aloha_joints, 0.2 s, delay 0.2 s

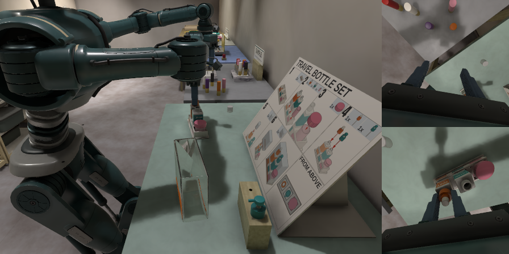R joints 88 -4 -91 78 -92 90 -84, 422 105 96, 1 -1 -100, -24 -97 1, 26. L joints 97 56 -88 84 93 -98 -122, 511 351 179, 0 0 -100, 49 -87 0, 69. Torso joints 394. Base. Camera 283 -741 428, 13 88 -46, 99 -15 -2
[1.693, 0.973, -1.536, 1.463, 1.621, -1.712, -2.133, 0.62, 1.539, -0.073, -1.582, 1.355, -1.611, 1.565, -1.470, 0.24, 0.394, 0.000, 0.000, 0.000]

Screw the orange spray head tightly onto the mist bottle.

[1.691, 0.968, -1.537, 1.454, 1.621, -1.711, -2.138, 0.62, 1.515, -0.073, -1.598, 1.347, -1.631, 1.541, -1.320, 0.16, 0.393, 0.000, 0.000, 0.000]
